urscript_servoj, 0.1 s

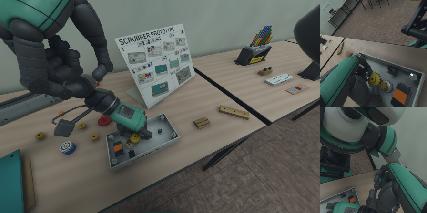R joints 133 5 -80 76 147 -97 -72, 378 106 274, -1 0 -100, -91 41 1, 10, tips 18 29 106, 17 65 108, 6 43 74, -10 40 66, -22 39 60. L joints 86 58 -67 123 104 -69 -40, 422 81 30, -1 0 -100, 16 99 0, 18, tips 17 -23 106, 17 -69 108, 7 -44 66, -10 -41 60, -21 -40 54. Torso joints 91. Base. Head 0 26. Camera 244 0 371, 69 0 -72, 0 -100 0
servoj([2.3285, 0.0909, -1.3912, 1.3239, 2.5701, -1.6987, -1.2534]) # right
rq_move(229) # right
set_thumb([0.018, 0.029, 0.106]) # right
set_index([0.017, 0.065, 0.108]) # right
set_middle([0.006, 0.043, 0.074]) # right
set_ring([-0.010, 0.040, 0.066]) # right
set_little([-0.022, 0.039, 0.060]) # right
servoj([1.5090, 1.0149, -1.1776, 2.1475, 1.8170, -1.2045, -0.7014]) # left
rq_move(207) # left
set_thumb([0.017, -0.023, 0.106]) # left
set_index([0.017, -0.069, 0.108]) # left
set_middle([0.007, -0.044, 0.066]) # left
set_ring([-0.010, -0.041, 0.060]) # left
set_little([-0.021, -0.040, 0.054]) # left
set_torso([0.091])
set_base([0.000, 0.000, 0.0000])
set_head([-0.0003, 0.4476])

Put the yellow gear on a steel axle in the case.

set_middle([0.006, 0.043, 0.073]) # right
set_ring([-0.010, 0.041, 0.066]) # right
set_little([-0.021, 0.039, 0.060]) # right
servoj([1.5043, 1.0145, -1.1799, 2.1456, 1.8130, -1.2015, -0.7048]) # left
rq_move(216) # left
set_thumb([0.017, -0.025, 0.105]) # left
set_index([0.017, -0.064, 0.107]) # left
set_ring([-0.010, -0.041, 0.059]) # left
set_base([0.000, 0.000, 0.0002])
